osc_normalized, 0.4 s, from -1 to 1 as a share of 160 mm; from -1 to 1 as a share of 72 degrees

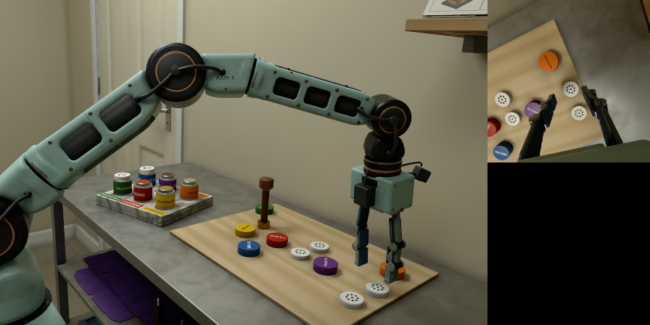R 602 -310 71, 10 -1 -99, -14 -99 0, 61. Base. Camera -78 -723 450, 62 74 -25, 77 -63 5

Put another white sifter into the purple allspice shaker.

[0.017, -0.039, -0.053, 0.000, 0.000, 0.000, 0.12, 0.000, 0.000, 0.000]
